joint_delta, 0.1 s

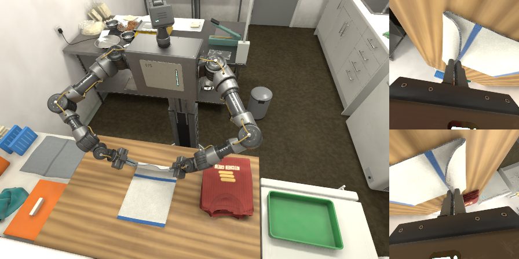R joints 71 38 -103 95 -39 16 55, 464 -121 112, -15 66 -73, -99 -5 16, 4. L joints 70 38 -105 101 -33 7 63, 451 93 111, -8 -67 -74, 99 5 -16, 4. Torso joints 934. Base. Camera 905 368 1143, -58 -16 -79, -23 97 -3

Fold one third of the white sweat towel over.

R500455490396479583493498 L499465497405482584503499 B500500500
